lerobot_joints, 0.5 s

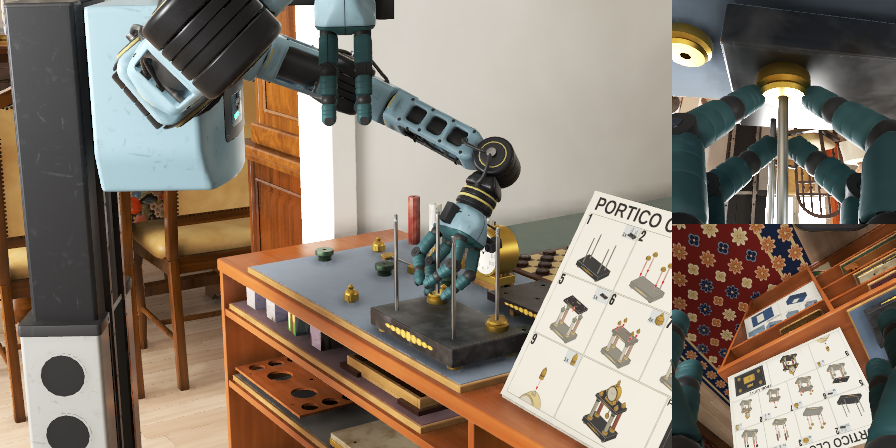R joints 128 73 -85 136 130 -109 -19, 268 -231 424, 0 0 -100, 0 100 0, 112, tips 19 -66 131, 19 66 131, -19 66 131, -19 -66 131. L joints 63 48 -88 81 -70 83 -26, 392 194 78, -49 -37 -79, 61 -79 0, 21, tips 18 18 131, 19 -19 132, -19 -10 129, -19 9 129. Torso joints 752. Base. Camera 276 -1463 603, -2 97 -25, 100 1 -2
{"right_j1.pos": 128.1, "right_j2.pos": 73.0, "right_j3.pos": -84.5, "right_j4.pos": 136.4, "right_j5.pos": 129.7, "right_j6.pos": -109.1, "right_j7.pos": -19.1, "right_grip.pos": 100, "right_thumb_x.pos": 18.6, "right_thumb_y.pos": -65.9, "right_thumb_z.pos": 131.1, "right_index_x.pos": 18.6, "right_index_y.pos": 65.7, "right_index_z.pos": 131.2, "right_middle_x.pos": -18.6, "right_middle_y.pos": 65.7, "right_middle_z.pos": 131.2, "right_ring_x.pos": -18.6, "right_ring_y.pos": -65.7, "right_ring_z.pos": 131.2, "left_j1.pos": 62.8, "left_j2.pos": 47.5, "left_j3.pos": -88.2, "left_j4.pos": 80.7, "left_j5.pos": -69.5, "left_j6.pos": 83.4, "left_j7.pos": -25.6, "left_grip.pos": 19, "left_thumb_x.pos": 18.3, "left_thumb_y.pos": 18.2, "left_thumb_z.pos": 131.3, "left_index_x.pos": 18.6, "left_index_y.pos": -19.4, "left_index_z.pos": 131.6, "left_middle_x.pos": -18.6, "left_middle_y.pos": -10.0, "left_middle_z.pos": 128.7, "left_ring_x.pos": -18.6, "left_ring_y.pos": 9.1, "left_ring_z.pos": 128.6, "t1.pos": 752.1, "forward.pos": 0.0, "left.pos": 0.0, "turn_left.pos": 0.0}

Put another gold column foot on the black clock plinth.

{"right_j1.pos": 128.1, "right_j2.pos": 73.0, "right_j3.pos": -84.5, "right_j4.pos": 136.3, "right_j5.pos": 129.7, "right_j6.pos": -109.1, "right_j7.pos": -19.1, "right_grip.pos": 100, "right_thumb_x.pos": 18.6, "right_thumb_y.pos": -65.8, "right_thumb_z.pos": 131.2, "right_index_x.pos": 18.6, "right_index_y.pos": 65.7, "right_index_z.pos": 131.2, "right_middle_x.pos": -18.6, "right_middle_y.pos": 65.7, "right_middle_z.pos": 131.2, "right_ring_x.pos": -18.6, "right_ring_y.pos": -65.7, "right_ring_z.pos": 131.2, "left_j1.pos": 62.8, "left_j2.pos": 47.6, "left_j3.pos": -88.2, "left_j4.pos": 80.8, "left_j5.pos": -69.6, "left_j6.pos": 83.3, "left_j7.pos": -25.6, "left_grip.pos": 39, "left_thumb_x.pos": 18.3, "left_thumb_y.pos": 33.9, "left_thumb_z.pos": 131.4, "left_index_x.pos": 18.6, "left_index_y.pos": -34.0, "left_index_z.pos": 131.8, "left_middle_x.pos": -18.6, "left_middle_y.pos": -28.0, "left_middle_z.pos": 130.8, "left_ring_x.pos": -18.6, "left_ring_y.pos": 27.0, "left_ring_z.pos": 130.6, "t1.pos": 752.0, "forward.pos": -0.1, "left.pos": -0.1, "turn_left.pos": 0.0}
